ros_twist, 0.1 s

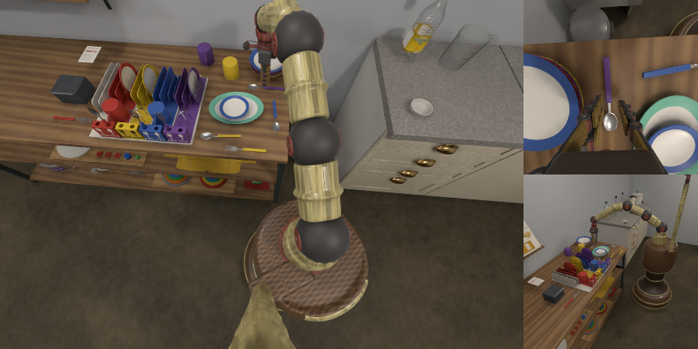R 778 -215 60, 0 0 -100, -85 52 0, 29. Base. Camera 36 163 834, 36 -18 -92, -43 -90 0

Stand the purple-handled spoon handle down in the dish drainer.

twist: {linear: {x: 0.003, y: -0.001, z: -0.009}, angular: {x: 0.00, y: 0.00, z: 0.00}}
gripper: {position: 0.029}
cmd_vel: {linear: {x: 0.000, y: 0.000}, angular: {z: 0.00}}
